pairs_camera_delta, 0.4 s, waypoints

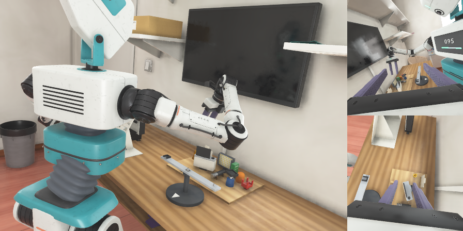R 141 56 1255, -37 77 53, 74 -10 66, 51. L -232 -150 1250, 84 28 -47, -55 36 -76, 128. Base. Camera 600, 9 -96 -26

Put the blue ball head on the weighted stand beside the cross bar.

R: position x=+0 y=+0 z=+0 rotation rx=+0.0 ry=+0.0 rz=+0.0 | L: position x=+1 y=+0 z=-1 rotation rx=+0.1 ry=-0.1 rz=+0.0 | base forward=+29 left=-3 turn_left=-11.0
